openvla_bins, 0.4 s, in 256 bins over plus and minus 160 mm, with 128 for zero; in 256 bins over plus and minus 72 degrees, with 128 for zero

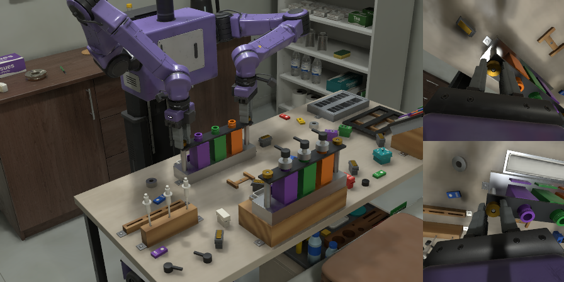R -91 3 1662, 5 88 47, 55 -42 72, 26. L 118 -81 1798, 4 88 47, -40 45 -80, 27. Base. Camera 926, -5 -88 -47

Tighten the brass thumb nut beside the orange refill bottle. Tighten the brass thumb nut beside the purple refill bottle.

129 128 128 131 197 165 0 127 128 128 132 198 165 1 128 128 128
